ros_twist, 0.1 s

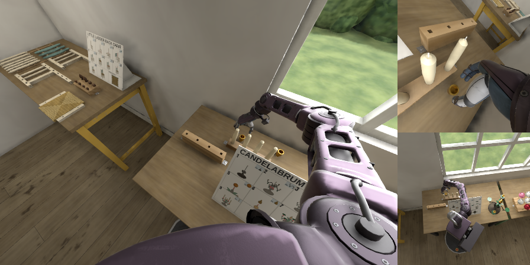R 501 -331 89, -22 -15 -96, 46 85 -24, 46, tips 12 10 104, 20 68 105, 5 69 105, -8 34 56, -18 32 50. Base. Camera 122 -17 698, 56 -11 -82, -19 -98 0

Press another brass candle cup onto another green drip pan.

twist: {linear: {x: 0.000, y: 0.000, z: 0.000}, angular: {x: 0.00, y: 0.00, z: 0.00}}
gripper: {position: 0.046}
thumb: {thumb_x: 0.000, thumb_y: 0.000, thumb_z: 0.000}
index: {index_x: 0.000, index_y: 0.000, index_z: 0.000}
middle: {middle_x: 0.000, middle_y: 0.000, middle_z: 0.000}
ring: {ring_x: 0.000, ring_y: 0.000, ring_z: 0.000}
little: {little_x: 0.000, little_y: 0.000, little_z: 0.000}
cmd_vel: {linear: {x: 0.000, y: 0.000}, angular: {z: 0.00}}
